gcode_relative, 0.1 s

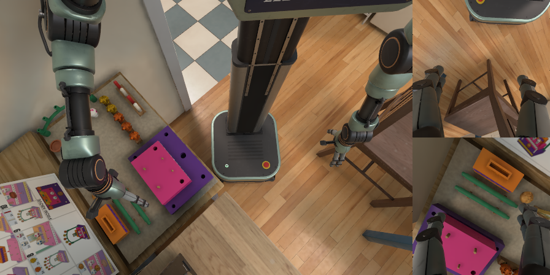R 355 -462 906, 20 -4 -98, -26 -97 -1, 126, tips 0 -75 146, 12 74 147, -12 74 146. L 144 333 625, -3 12 -99, -100 1 4, 126, tips 0 75 145, 12 -74 147, -12 -74 147. Base. Camera 386 -156 1592, -30 -6 -95, 1 100 -7

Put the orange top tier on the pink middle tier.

T1 G91 G1 X12.8 Y-11.7 Z-3.4 A-0.1 B0.0 C-5.6 S126.1
